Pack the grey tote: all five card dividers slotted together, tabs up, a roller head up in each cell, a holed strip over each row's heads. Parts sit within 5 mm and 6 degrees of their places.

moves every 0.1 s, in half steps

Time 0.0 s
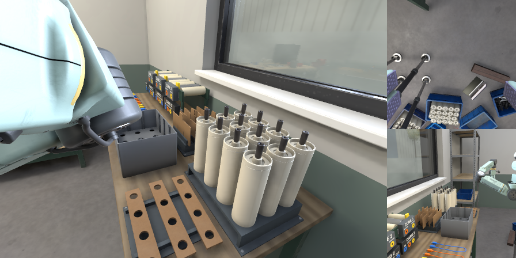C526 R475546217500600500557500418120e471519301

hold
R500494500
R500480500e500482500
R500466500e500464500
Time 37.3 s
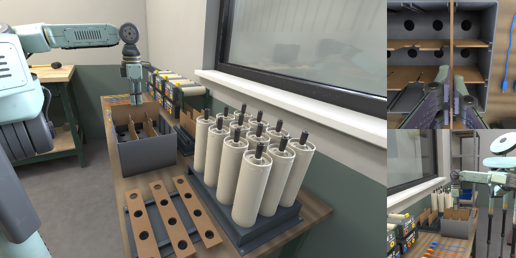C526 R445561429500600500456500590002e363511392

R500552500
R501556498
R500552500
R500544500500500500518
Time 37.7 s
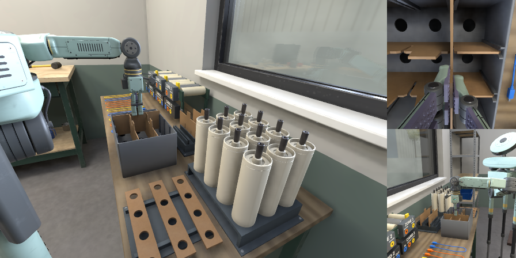C526 R445573429500600500456500590002e362516394

R500526500
hold
R500500500
hold
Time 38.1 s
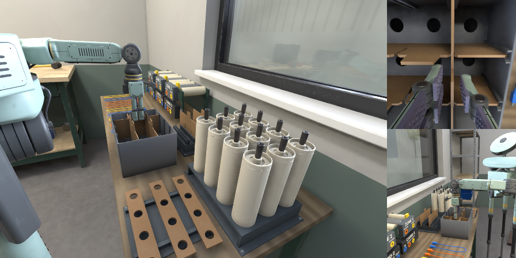C526 R446576429500600500456500590024e362517394

hold
hold
hold
R500478500
R500454500
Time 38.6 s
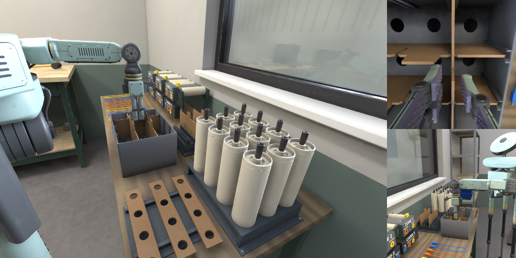C526 R446575429500600500456500590024e362516394

R506436500
R513434501500502500500
R516456502500510500500
R520480503500518500500
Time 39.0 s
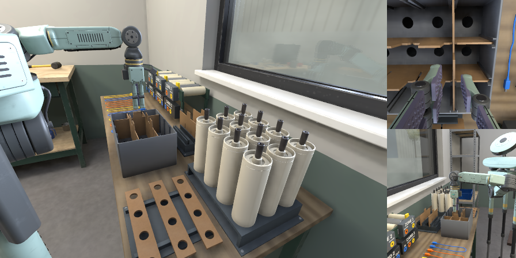C526 R448562429500600500459500591024e365511394

R526494506500526500500
R530498505500530500500
R538500506500534500500
R545500506500538500500
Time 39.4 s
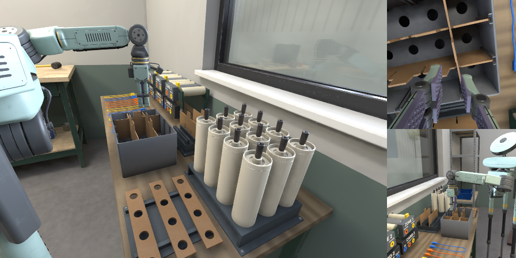C526 R454561430500600500479500598024e370512398

R547500507500540500500
R547500507500538500500
R547500507500538500500
R547500507500538500500
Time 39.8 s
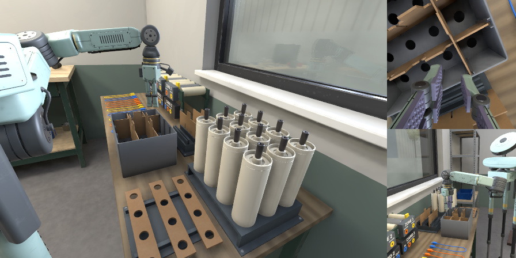C526 R464561432500600500509500600024e380515404

R546500509500538500500
R547500507501538498500
R547500507501538498500
R547500507502538501500
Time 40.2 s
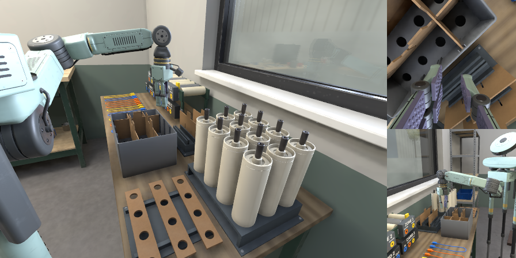C526 R473561433500600499533500594024e389517408

R547502507502538501500
R547502507500538500500
R546500509500538500500
R546498509501538498500
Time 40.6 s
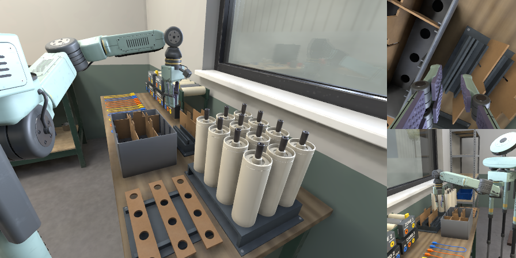C526 R484561435500600499561501579024e399518411

R547500507501538498500
R545500506500538500500
R543500506500536500500
R538500506501532498500
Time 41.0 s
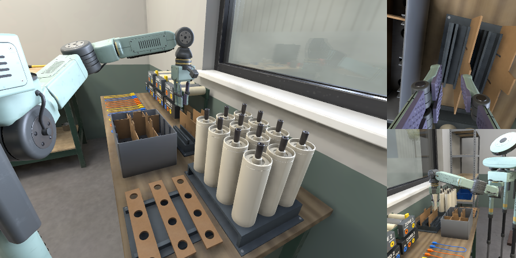C526 R494561437500600499581501559024e409520413

R530504505503530499500
R522508504502524501500
R516520504500512500500
R512528502
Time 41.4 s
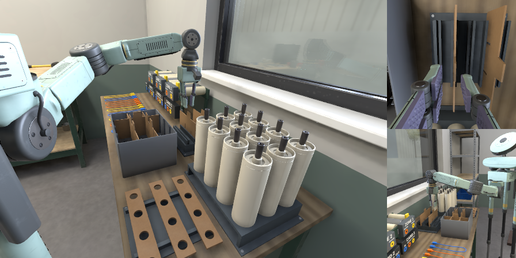C526 R499563437500600500590500544024e415521414

R506522500
hold
hold
hold
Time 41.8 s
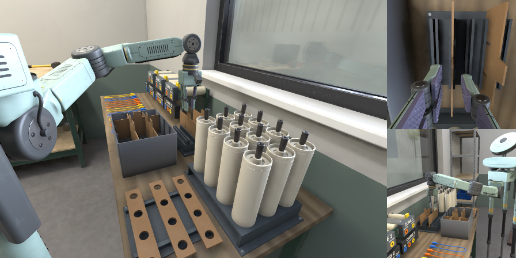C526 R500566437500600500590500544024e415523414

R500514500
R500528500
R499540502
R499544502
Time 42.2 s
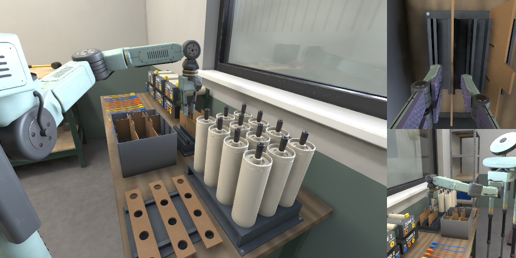C526 R500571438500600500590500544024e414525415

R500538500
R501528498
R500516500
hold
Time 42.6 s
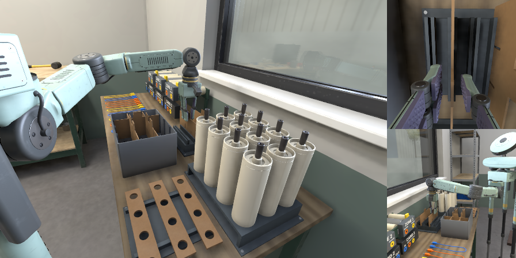C526 R500578438500600500590500544024e413528415

R500500500
R500500500500500500476
hold
hold
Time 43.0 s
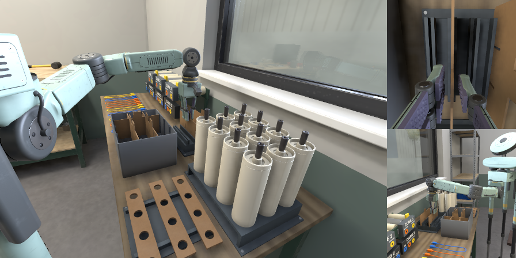C526 R500578438500600500590500544014e413528415

hold
hold
hold
hold
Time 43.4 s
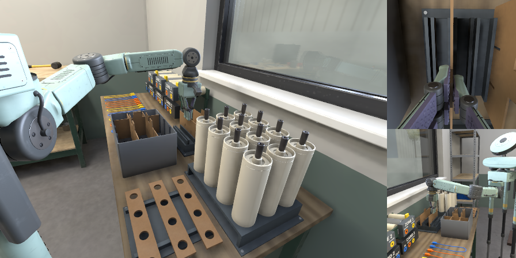C526 R500578438500600500590500544003e413528415

hold
hold
hold
R500478500
R500452500
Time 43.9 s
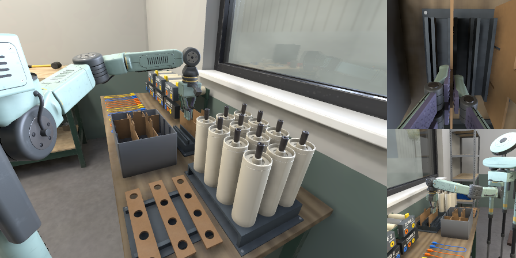C526 R500576438500600500590500544002e414528415

R500424500
R500406500
R500398500
R499398497
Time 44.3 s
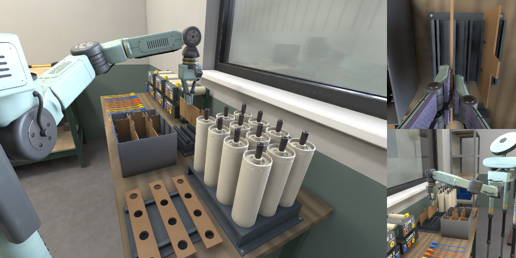C526 R500557438500600500590500544002e416518413

R489424494500498500500
R482450491500492500500
R480474490500484500500
R480488490500476500500
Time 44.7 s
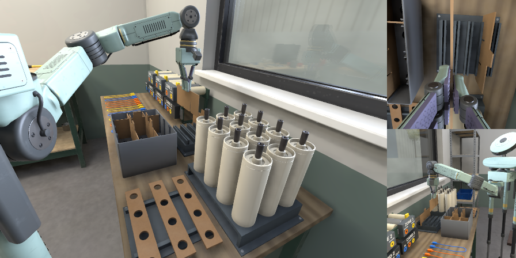C526 R497545436500600500587500550002e415512411

R476496489498470499500
R469498486499466497500
R464498482499464497500
R461498479499464497500
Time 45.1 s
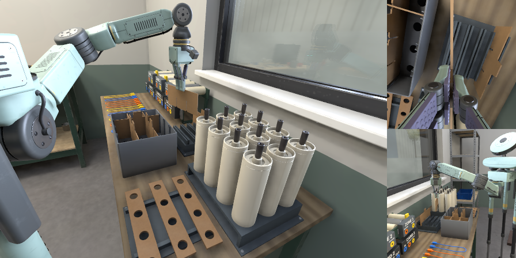C526 R491544433502600500572499569002e407511410

R458500480498464499500
R460500481498464499500
R460500481498462499500
R460500481499462497500
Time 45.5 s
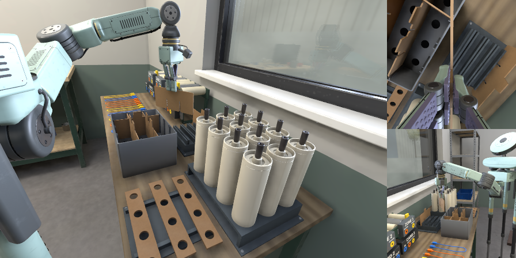C526 R482544429503600500551498586002e396509407

R458500480499462497500
R458500480498462499500
R461500479498464499500
R460500481498464499500
